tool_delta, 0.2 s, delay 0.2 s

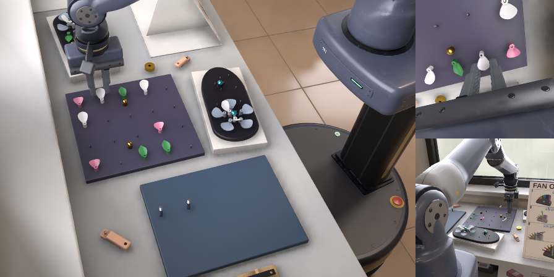R -188 776 769, 0 100 0, -94 0 -34, 19. Base. Camera 815, 5 77 63, 100 -7 0

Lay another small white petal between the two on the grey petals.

R503496466500500496481 B500500500
